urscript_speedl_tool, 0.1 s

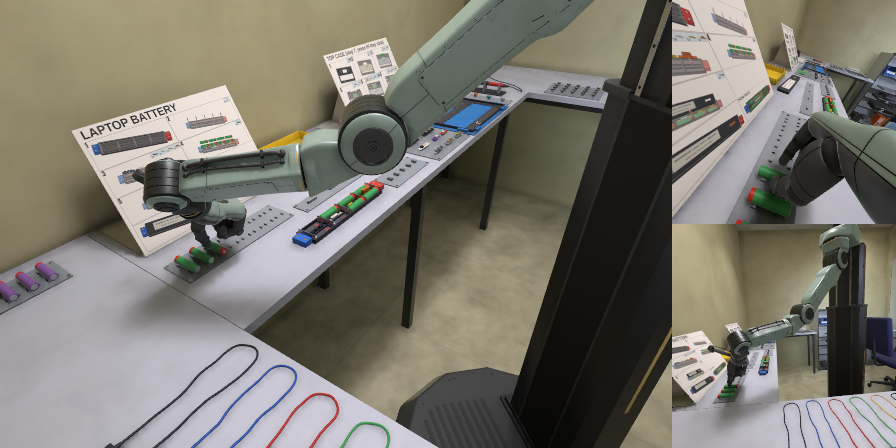R -277 531 793, -25 94 22, 63 -2 78, 9, tips 20 36 148, 21 76 150, 8 52 89, -13 48 80. Base. Camera 1334, -1 54 84, 100 2 0

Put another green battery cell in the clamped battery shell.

speedl(in_tool([-0.003, 0.000, 0.026, 0.04, 0.04, 0.02]), a=5)
rq_move(235)
set_thumb([0.000, 0.000, 0.000])
set_index([0.000, 0.000, 0.000])
set_middle([0.000, 0.000, 0.000])
set_ring([0.000, 0.000, 0.000])
set_base([0.000, 0.000, 0.00])
